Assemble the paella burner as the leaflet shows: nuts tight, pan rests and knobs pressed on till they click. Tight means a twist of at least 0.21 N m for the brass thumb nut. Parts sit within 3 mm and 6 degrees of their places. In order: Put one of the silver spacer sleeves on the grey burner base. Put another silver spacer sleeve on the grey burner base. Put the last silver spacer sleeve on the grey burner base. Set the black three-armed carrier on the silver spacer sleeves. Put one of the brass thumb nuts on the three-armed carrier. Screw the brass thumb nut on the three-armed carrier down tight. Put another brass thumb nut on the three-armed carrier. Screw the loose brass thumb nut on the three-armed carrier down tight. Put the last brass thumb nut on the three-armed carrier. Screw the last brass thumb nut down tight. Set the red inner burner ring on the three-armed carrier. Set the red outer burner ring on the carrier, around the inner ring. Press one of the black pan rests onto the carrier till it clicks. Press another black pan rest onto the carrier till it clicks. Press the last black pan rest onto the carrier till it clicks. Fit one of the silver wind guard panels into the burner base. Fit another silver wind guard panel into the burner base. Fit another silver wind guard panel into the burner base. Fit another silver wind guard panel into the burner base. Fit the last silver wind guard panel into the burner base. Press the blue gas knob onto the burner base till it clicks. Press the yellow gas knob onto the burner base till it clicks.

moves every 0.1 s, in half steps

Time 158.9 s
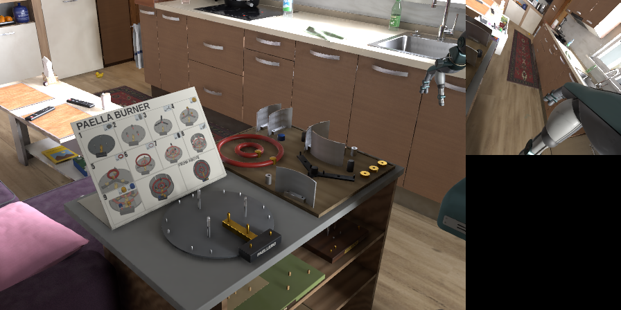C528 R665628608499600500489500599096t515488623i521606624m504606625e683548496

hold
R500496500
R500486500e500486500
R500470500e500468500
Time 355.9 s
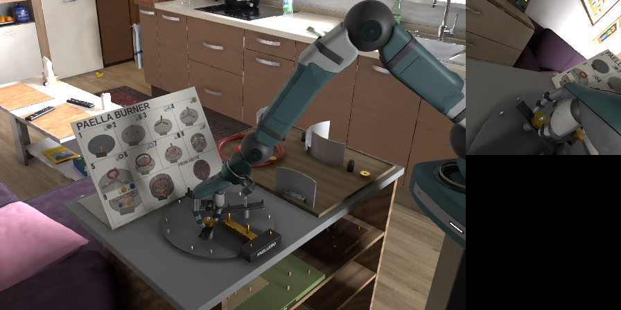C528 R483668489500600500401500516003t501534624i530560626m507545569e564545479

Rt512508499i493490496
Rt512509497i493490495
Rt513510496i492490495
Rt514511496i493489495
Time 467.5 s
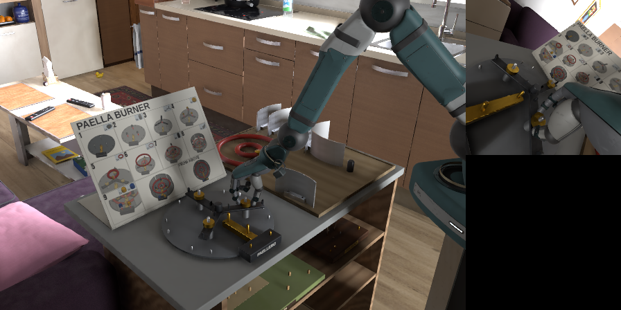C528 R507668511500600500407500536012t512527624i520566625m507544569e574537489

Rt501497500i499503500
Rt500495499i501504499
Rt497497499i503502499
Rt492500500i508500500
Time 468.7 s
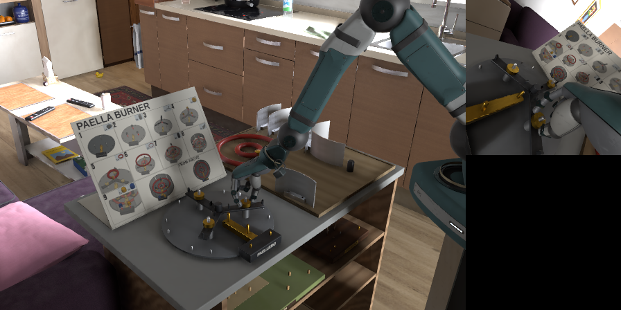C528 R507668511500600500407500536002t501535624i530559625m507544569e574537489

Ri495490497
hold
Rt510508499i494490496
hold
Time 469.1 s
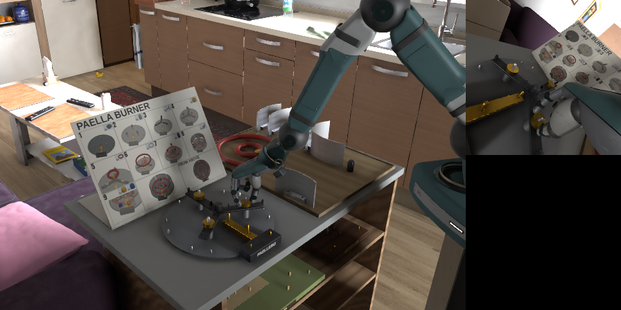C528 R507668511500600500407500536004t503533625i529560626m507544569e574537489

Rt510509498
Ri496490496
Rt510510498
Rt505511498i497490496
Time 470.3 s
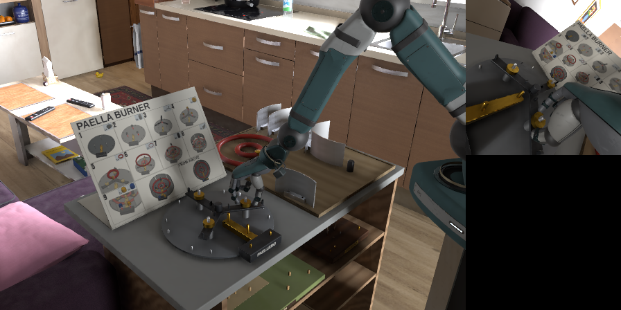C528 R507668511500600500407500536019t510523624i520570625m507544569e574537489

Rt505500500i496502500m499500505
Ri493502500
Rt505496500i496504500
R501500502i498503500
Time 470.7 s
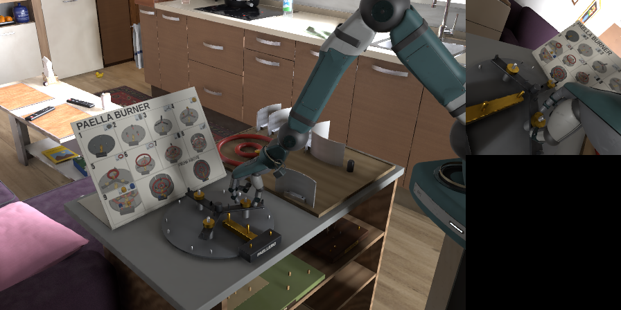C528 R507668511500600500407500536020t515522624i517572625m506544574e574537489

R502502503500502500500
Ri499501500
R500500500
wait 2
Rt500505500i500495500
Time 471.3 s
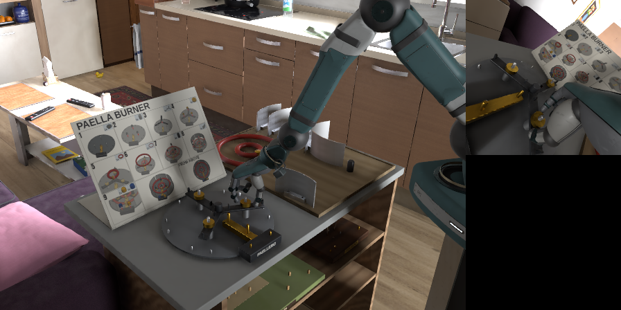C528 R507668512500600500407500537024t515520624i516574625m506544574e574537490

hold
Rt500505500i500495500
Rt500504500i500495500
Rt500504500i500495500
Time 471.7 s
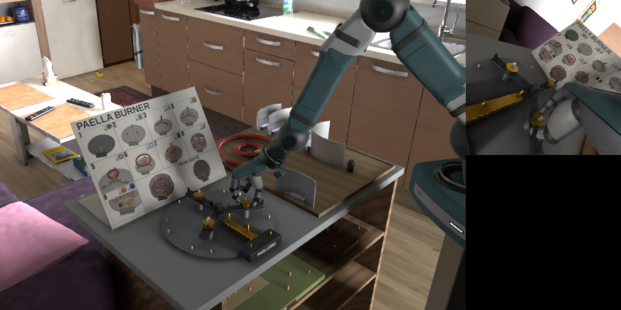C528 R507668512500600500407500537015t515526624i516568626m506544574e574537490

Rt500504500i499500500
Rt500503499i500496499
Rt501507498i501491497m500500497
Rt501511497i502486496
Rt501511497m500500497
Rt501512497m500500497
Rm500500497
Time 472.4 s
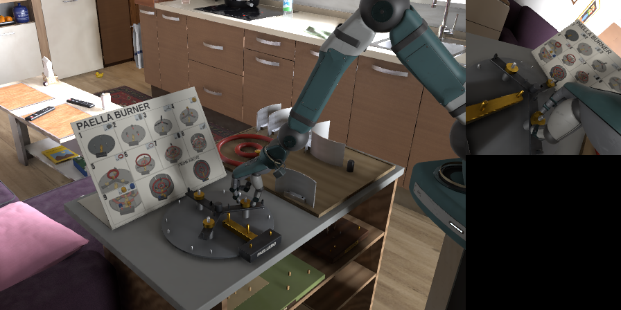C528 R507668512500600500407500537013t515528624i516567625m506544570e574538490

Rm500500497
hold
Rm500500497
hold
Rm500500497
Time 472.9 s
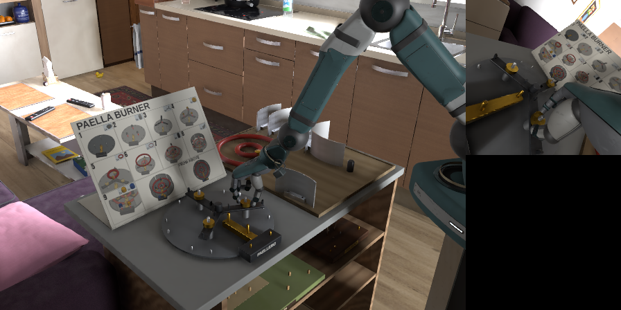C528 R507668512500600500407500537013t515528624i516567625m506544565e574538490

hold
Rm500501498
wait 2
Rt501509498i501491498m500500501
Rt500497500i500503500m500499503
Rt499495500i501505500
Rt494497500i506503500m500500503
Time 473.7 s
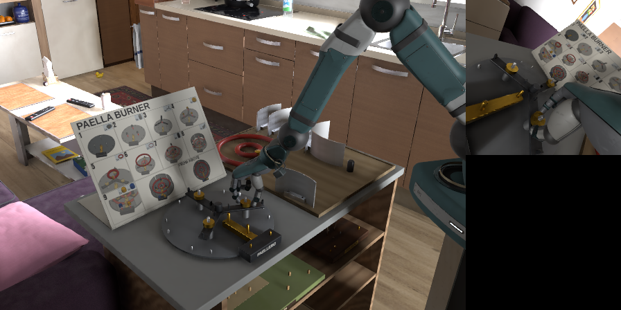C528 R507668512500600500407500537017t515525624i516570625m506544566e574537490

Rt487501500i512499500m500500502
Rt484506500i515494500m500500502
Rt488509500i511492500m500500502
Rt497510500i504491499
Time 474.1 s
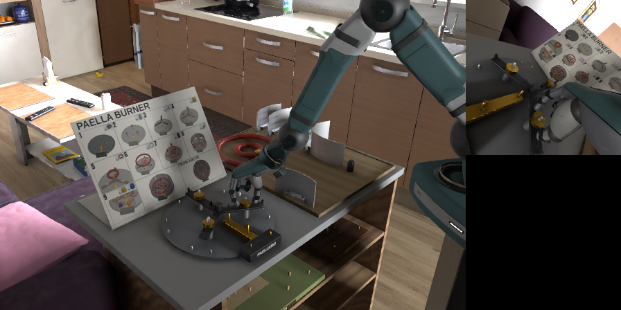C528 R507668512500600500407500537011t499529624i532566625m506544568e574537490

Rt506512499i496488498
Rt511514498i492486496m500500501
Rt512508499i493489497
hold
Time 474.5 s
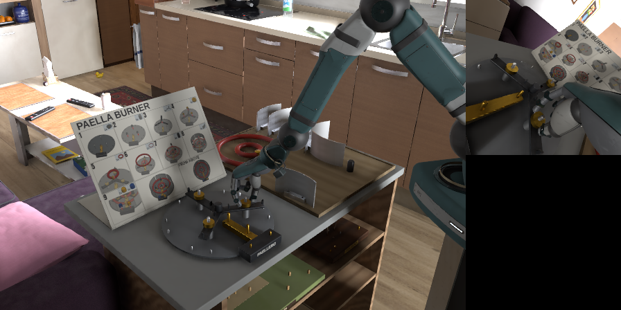C528 R507668512500600500407500537003t501535624i530560625m506544570e574537490

Rt512508499i493490496m500500501
R502500499500500500500t512509498i492490496
Rt514509497i492490495
Rt514511496i492489495
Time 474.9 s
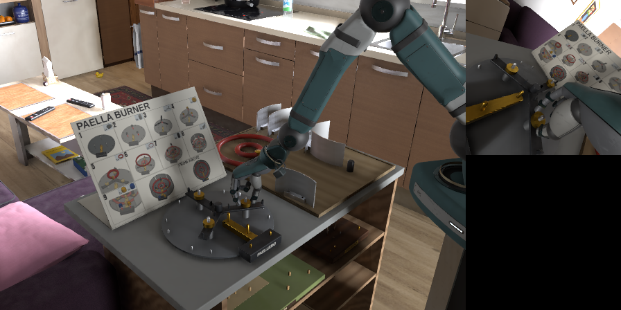C528 R507668511500600500407500537008t505531624i525564626m506544571e574537490

Rt514512496i493488495
Rt512513496i494486496
Rt511514496
Rt505499500i497500500
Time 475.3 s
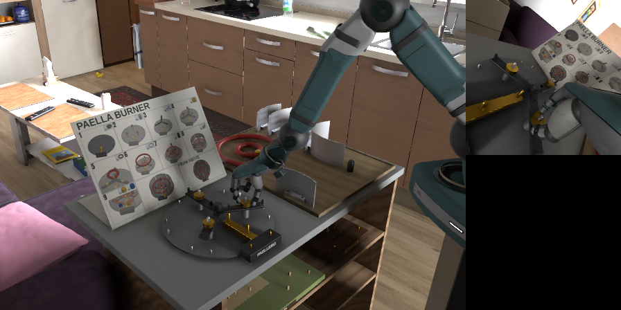C528 R508668512500600500407500537013t514528625i516567625m506544571e574537490

Rt503496500i499503500
R500500500t501495499i499504499
Rt497496499i503502499
Rt489500500i510499500
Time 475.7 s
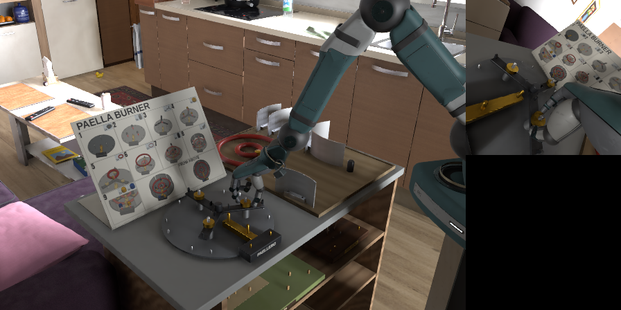C528 R508668512500600500407500537018t517524624i515571625m506544571e574537490

Rt484505500i516495500
Rt484509500i515492500
Rt492509500i508492500
Rt502511500i499490499
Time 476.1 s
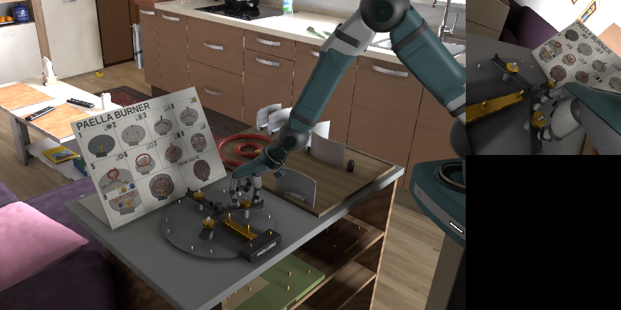C528 R508668512500600500407500537009t498530624i533564625m506544571e574537490

Rt510514499i493487497
Rt511513498i492486496
Rt511508499i493490497
Rt512507499i493490496
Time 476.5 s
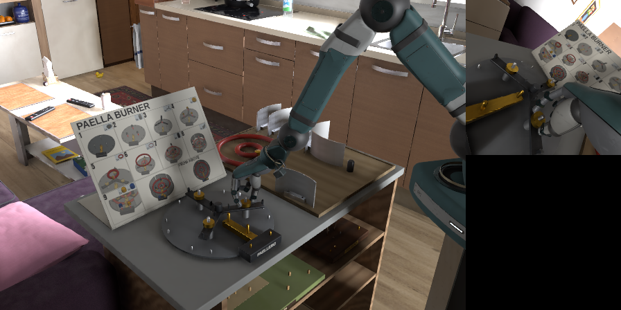C528 R507668512500600500407500537002t501535624i530561625m506544571e574537490

Rt512507498i492490496
Rt513509497i492490495
Rt513510496i492489495
Rt513512496i493488495
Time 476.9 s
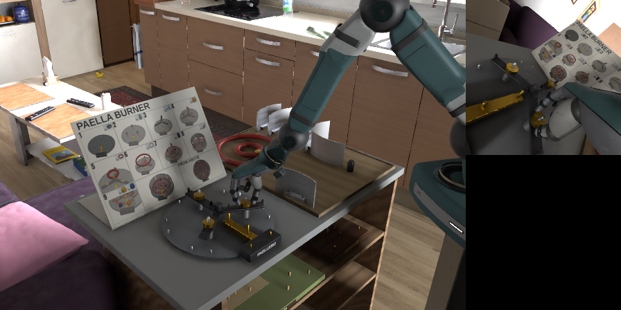C528 R507668512500600500407500537010t507530624i523565625m506544571e574538490

Rt512513496i494487496
Rt511514496i496486496
hold
Rt502498500i498502500
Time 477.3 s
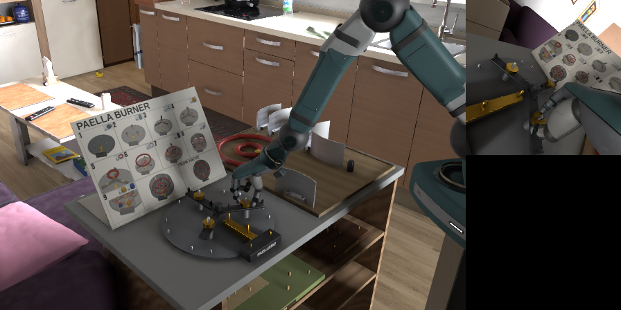C528 R507668512500600500407500537013t516528625i515567625m506544571e574538490

Rt501495500i499504500
Rt499495499i501504499
Rt492498499i507502499
Rt485503500i514497500
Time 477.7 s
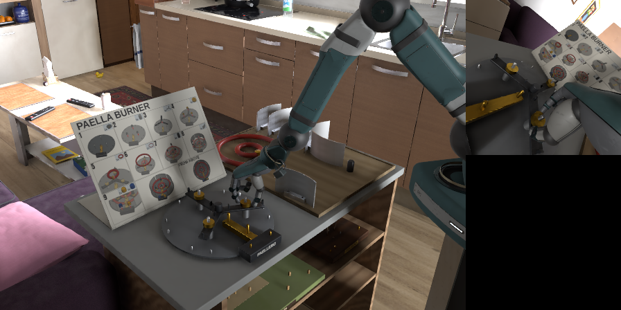C528 R508668512500600500407500537019t516523624i516571625m506544571e574537490

Rt483507500i516493500
Rt488509500i511491500
Rt498510499i502490499
Rt507513499i495488498
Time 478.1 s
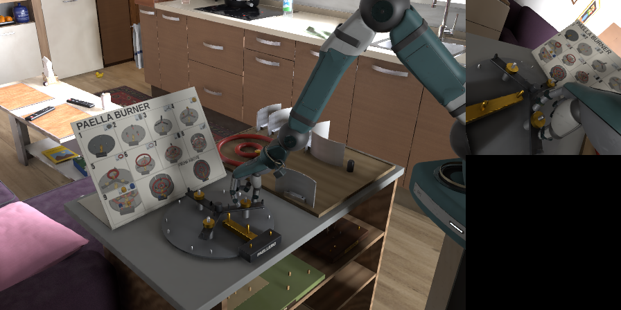C528 R508668512500600500407500537006t498532624i533562625m506544571e574537490

Rt511514498i492486496
Rt512508500i493490497
Rt511507499
Rt512507499i493490496
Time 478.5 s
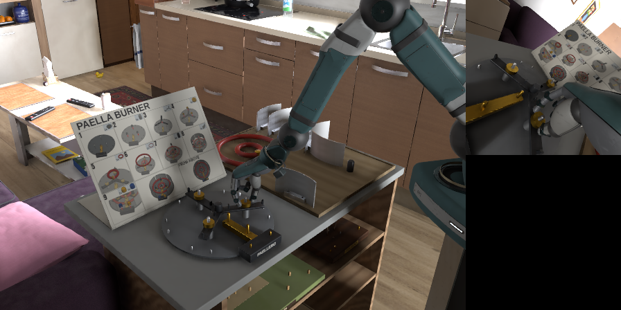C528 R507668512500600500407500537003t502534624i530561625m506544571e574537490

Rt513508498i493490496
Rt514509497i492490495
Rt514510496i492489495
Rt514512496i492488496
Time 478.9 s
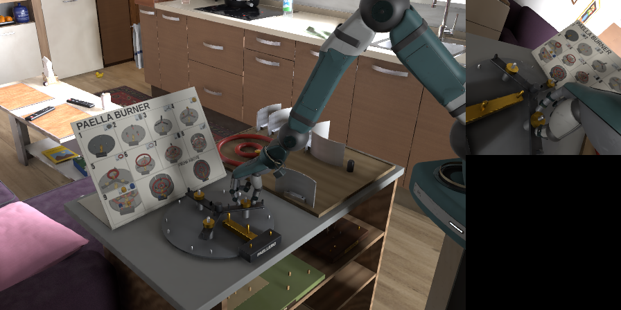C528 R507668512500600500407500537010t507530624i523565625m506544571e574537490

Rt513513496i494487496
hold
Rt507498500i497501500
Rt506495500i498504500
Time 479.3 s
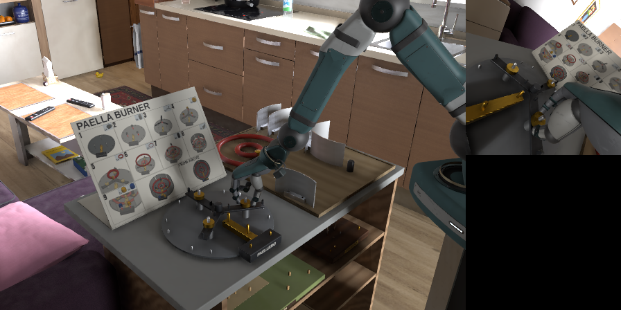C528 R507668511500600500407500537013t513527624i516567625m506544571e574538490

Rt504495500i498504500
Rt496497500i504502500
Rt488501500i511499500
Rt483506500i516494500
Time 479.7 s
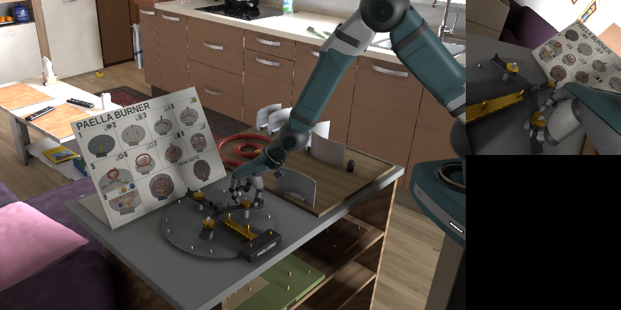C528 R508668512500600500407500537019t511523624i520571626m506544571e574537490

Rt485509499i514492499
Rt494510500i506491499
Rt504512499i497489498
Rt510514499i492487497
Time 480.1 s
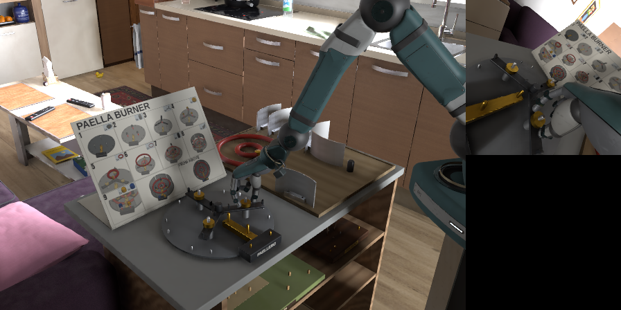C528 R507668512500600500407500537003t500534624i532561625m506544571e574537490

Rt512508499
hold
Rt512507499i493490496
Rt512507498i493490496
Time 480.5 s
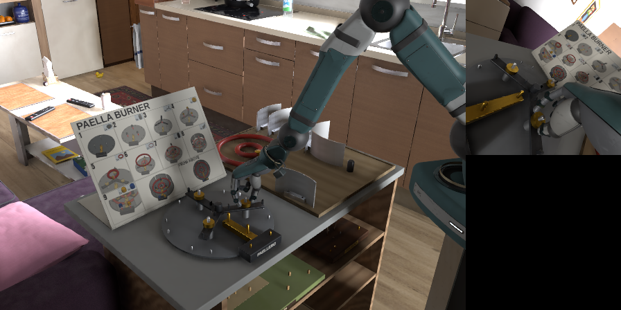C528 R507668511500600500407500537003t502535624i529561625m506544571e574537490

Rt513508497i492490495
Rt515509497i492490495
Rt515510497i492489496
Rt516511497i494488496
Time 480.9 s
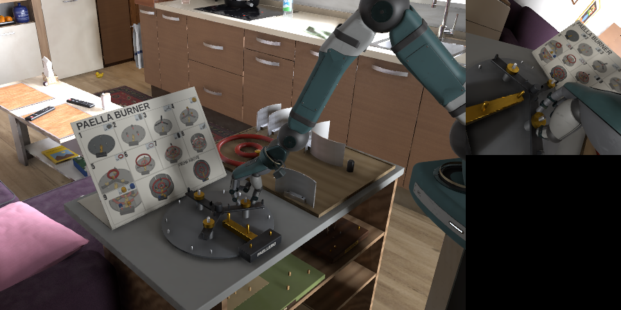C528 R507668511500600500407500537009t505531623i521565625m506544571e574538490

Ri496487496
Rt511498501i495501500
Rt510496500i496503500
Rt508495500i497505500
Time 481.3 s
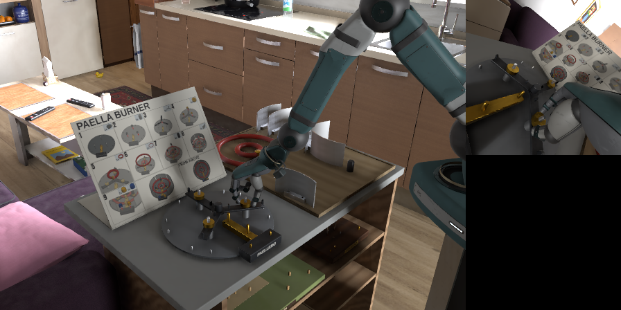C528 R507668511500600500407500537015t515526624i515569626m506544571e574537490

Rt500496499i502503499
Rt491499500i509501500
Rt484504500i515496500
Rt483508500i516492500
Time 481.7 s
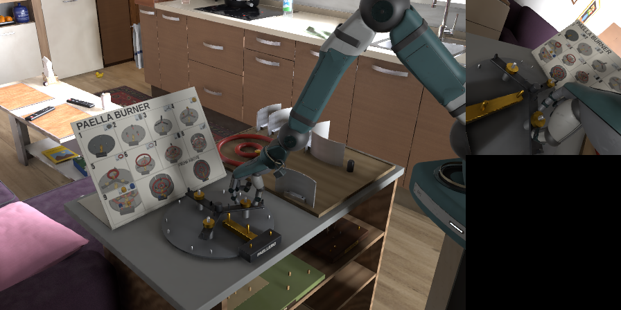C528 R508668512500600500407500537019t511523624i521571625m506544571e574537490

Rt490509500i509491500
Rt500511500i500490499
Rt508513499i493487497
Rt511514498i492486495
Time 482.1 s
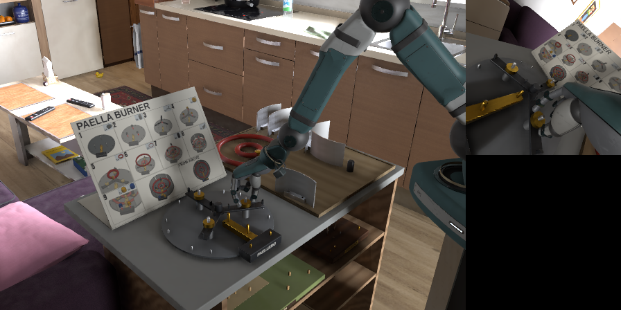C528 R507668512500600500407500537003t500534624i532561625m506544571e574537490

Rt512508499i494490496
Rt512507499i494490496
Rt512507498i492490496
Rt513508498
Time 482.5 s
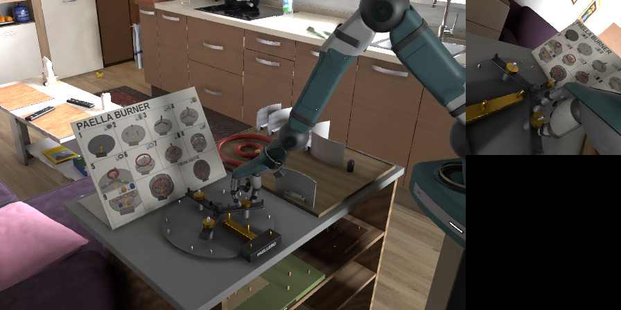C528 R507668512500600500407500537004t501534624i529562625m506544571e574538490

Rt515508497i492490495
Rt516509497i492490495
Rt517510497i492489496
Rt518511497i494488496
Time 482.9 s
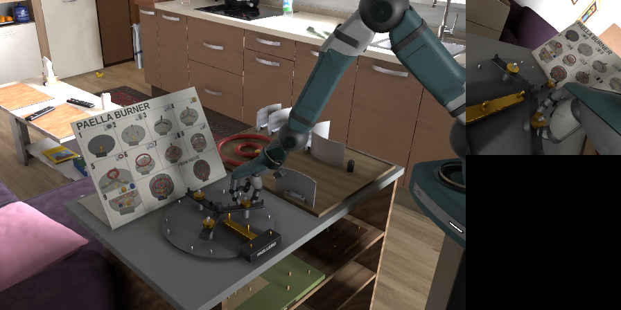C528 R507668511500600500407500537008t503531623i521565625m506544571e574538490

Rt517512497
Rt513508498i499490497
Rt512499500i499499499
Rt512493501i498506500
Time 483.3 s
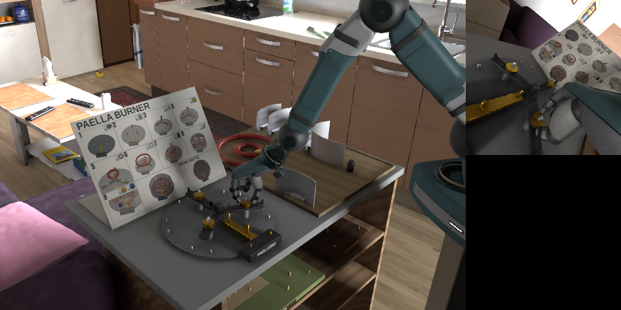C528 R507668512500600500407500537010t505530623i516566625m506544571e574538490

Rt510494501
Rt503496500
Ri501501500
Rt498499500
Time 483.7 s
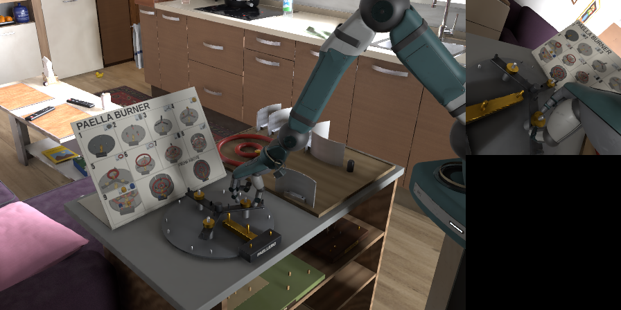C528 R508668511500600500407500537020t516523624i515571625m506544571e574537490

Rt500501500i499500500
R501500502t500500501i499500500m500500502
Rt499500501i500500501
Rm500500502
Rt499495500i501504500m500500502
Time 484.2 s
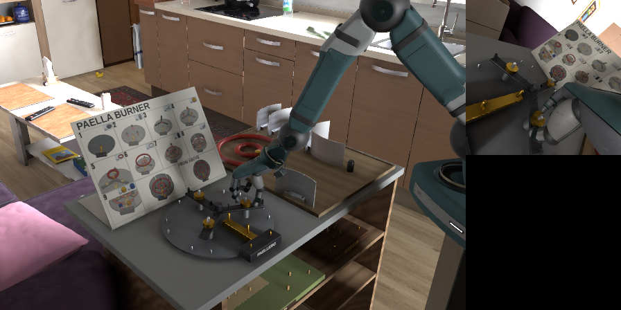C528 R508668512500600500407500537021t515523625i515572626m506544572e574537490

hold
hold
R499500498m500500501
R499492498
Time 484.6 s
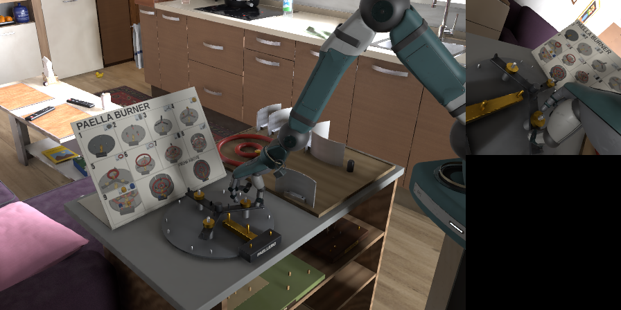C528 R508668512500600500407500537027t515518624i515576625m506544574e574537490

R500474500
R500456500
R500442500
R500436500
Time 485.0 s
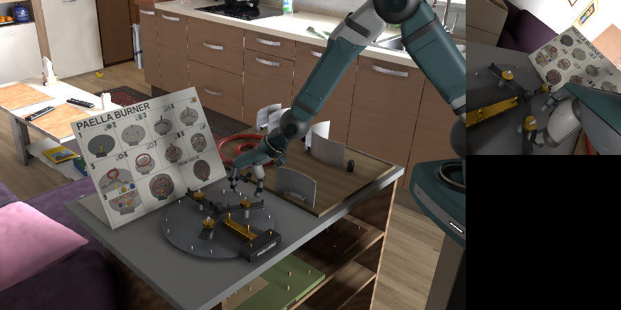C528 R507658512500600500407500537027t515518624i515576625m506544574e579533488

R500432500
R500434500
R500438500
R500452500
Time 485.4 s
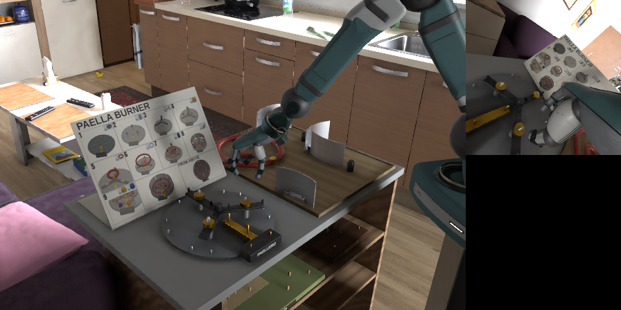C528 R508645512500600500407500537027t515518624i515576625m506544574e588526484

R500476500
R500494500
hold
hold
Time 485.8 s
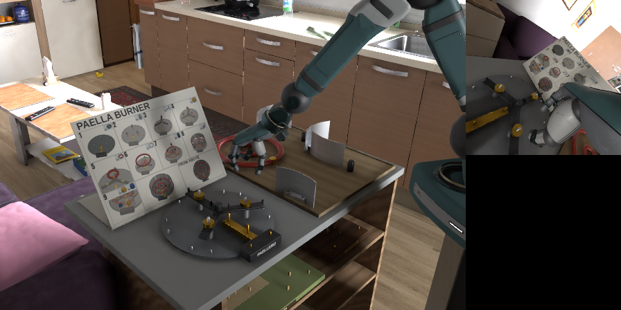C528 R508643512500600500407500537027t515518624i515576625m506544574e590525483

B500500502
B500500510
B500500525
R501498497 B500500541
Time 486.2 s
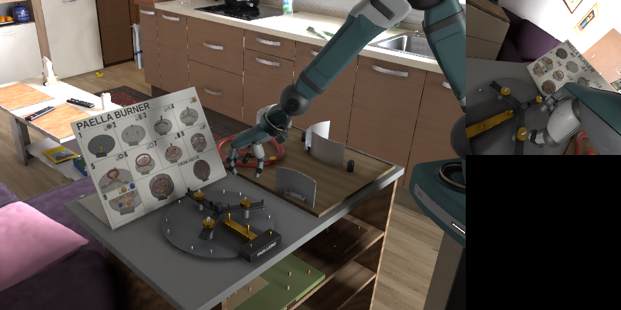C528 R506643507500600500406500534027t515518624i515576625m506544574e590525482

B500500553
R499500498 B500500563
B500500571
R499500498 B500500576
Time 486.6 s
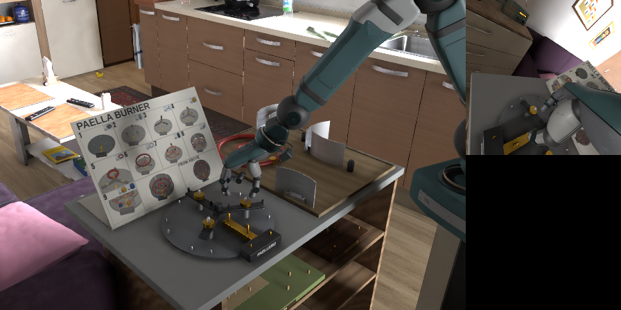C528 R502643479500600500401500514027t515518624i515576625m506544574e589525472

B500500577
B500500574
B500500568
B500500560
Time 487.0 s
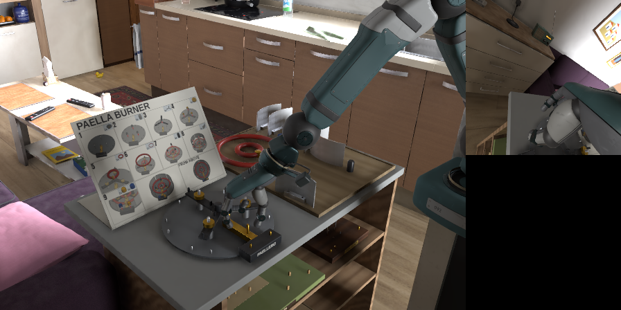C528 R504643449500600500400500493027t515518624i515576625m506544574e590525461

R500500500 B500500548
B500500535
R500500502 B500500520
hold
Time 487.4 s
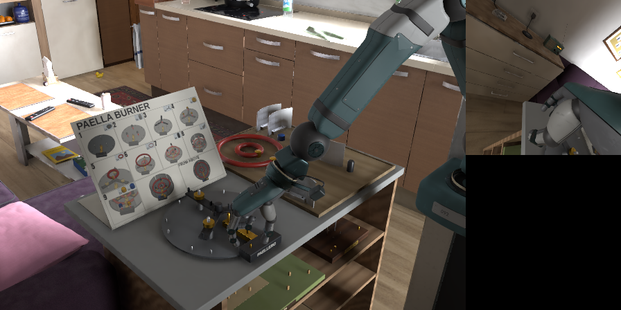C528 R506643437500600500401500484027t515518624i515576625m506544574e592525455

R500500502
hold
hold
hold
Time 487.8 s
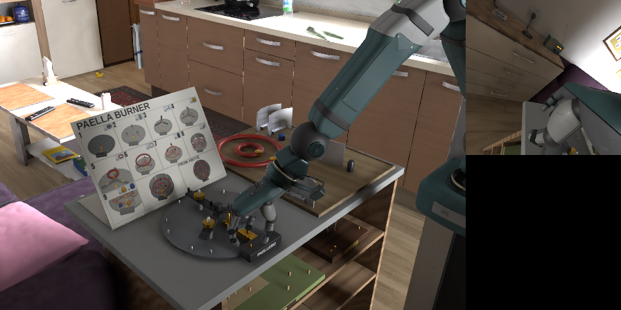C528 R506643437500600500401500485027t515518624i515576625m506544574e592525455

B498500500
B490500501
B477500501
B464500501
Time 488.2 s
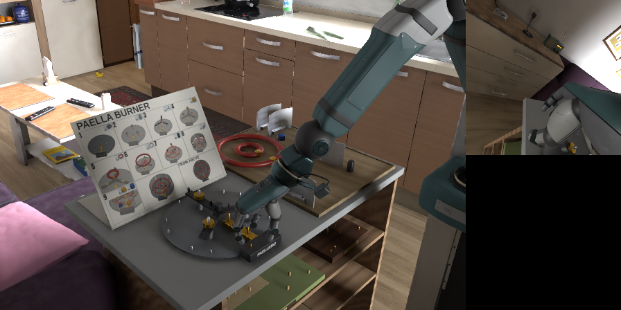C528 R509644440500600500401500484027t515518624i515576625m506544574e595525458

B453500501
B444500502
B438500502
B434500502
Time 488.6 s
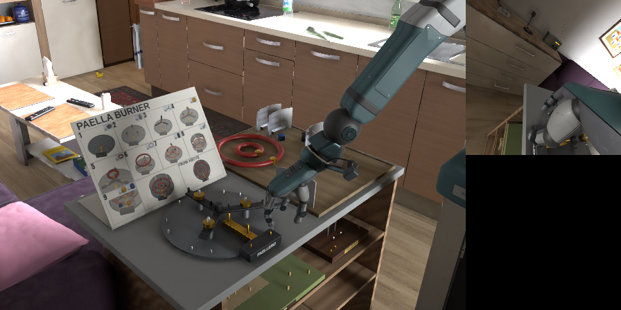C528 R528643457500600500401500484027t515518624i515576625m506544574e611525473

B434500502
B436500502
B440500502
B447500502
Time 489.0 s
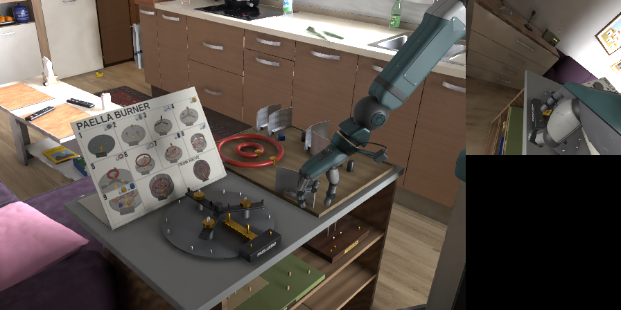C528 R547643474500600500401500484027t515518624i515576625m506544574e631525491

B457500502
B469500501
B481500501
hold
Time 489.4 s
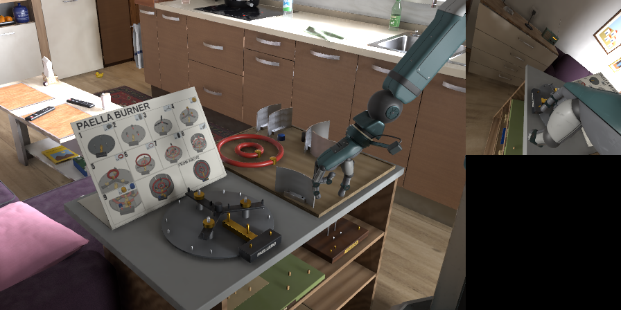C528 R556643482500600500401500483027t515518624i515576625m506544574e641525500

hold
hold
hold
hold
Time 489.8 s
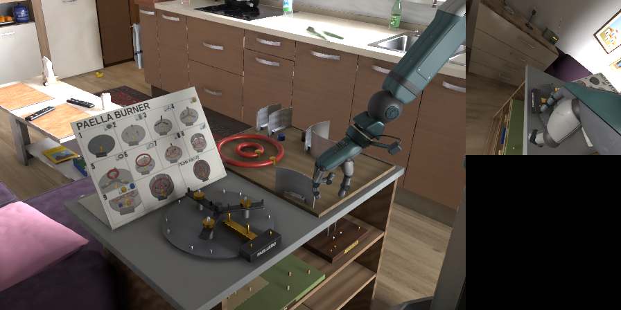C528 R556643482500600500401500483027t515518624i515576625m506544574e641525501

hold
hold
hold
hold
Rt500497500i500503501m500500502
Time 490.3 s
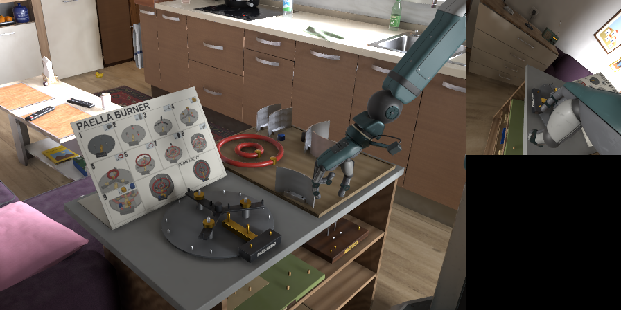C528 R556643482500600500401500483027t515518624i515576625m506544574e641525501

Rt500490502i502512502m499503518
Rt500479501i505520501m499519539
Rt500475498i506520499m500551545
Rt500481497i506517497m501554531
